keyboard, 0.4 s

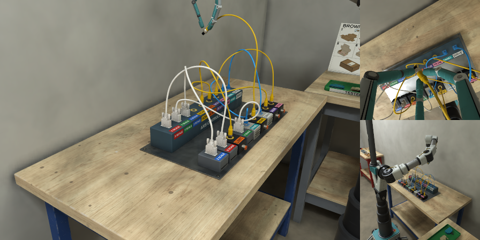R 101 171 1217, -11 99 0, 99 11 -3, 17, tips 0 -19 200, 12 6 201, -11 6 202. Base. Camera 532, 0 41 91, 100 0 0

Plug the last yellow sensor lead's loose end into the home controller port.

> a12 f5 s34 i1 q22 l5 x15
